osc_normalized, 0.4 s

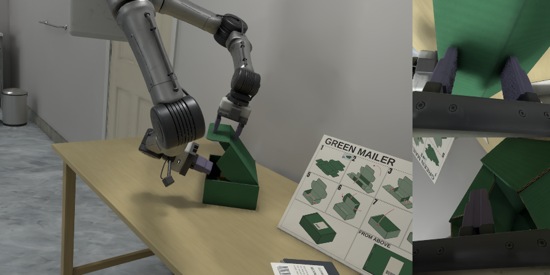R 319 -123 125, 95 -12 -30, -22 45 -87, 0. L 379 -14 208, -23 3 -97, 97 -12 -23, 60. Base. Camera 159 -1278 542, 12 96 -27, 99 -9 11

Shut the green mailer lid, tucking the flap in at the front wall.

[0.058, -0.021, -0.134, -0.577, 0.085, 0.185, 0.99, 0.000, 0.000, 0.000, 0.000, 0.000, 0.000, -0.27, 0.000, 0.000, 0.000]
